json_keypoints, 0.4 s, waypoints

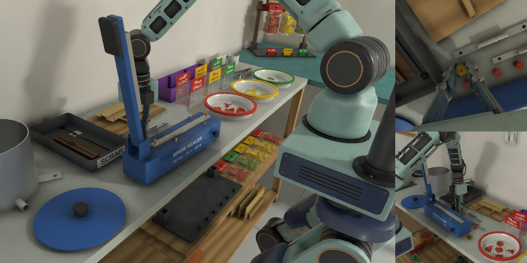R 528 119 801, 0 0 -100, -18 -98 0, 22. Base. Camera -65 735 1307, 47 -74 -49, -82 -57 7
{"arm": {"points": [527.6, 118.9, 921.1, 531.7, 139.6, 801.1, 524.0, 98.1, 801.1]}, "base": [0.0, 0.0, 0.000]}

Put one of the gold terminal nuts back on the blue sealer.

{"arm": {"points": [516.6, 120.8, 1016.1, 513.8, 141.5, 896.5, 521.9, 105.4, 895.8]}, "base": [-0.1, -0.1, 0.000]}
